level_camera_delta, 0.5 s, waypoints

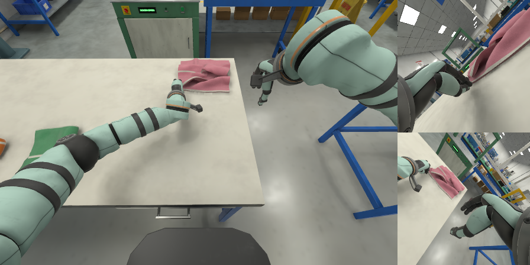R 154 298 322, 0 100 4, -2 -4 100, 46, tips 13 10 105, 18 69 106, 4 68 105. L -85 486 533, -9 82 56, 13 57 -81, 0, tips 11 -39 102, 20 -40 105, 3 -42 106. Base. Head 0 46. Camera 1306, 0 83 55, 100 0 0

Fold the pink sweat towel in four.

R500550580520492501484t500507500i500490500m500490500 L510480500498508500500t500501500i500499501m500500499 B500500500 E500499
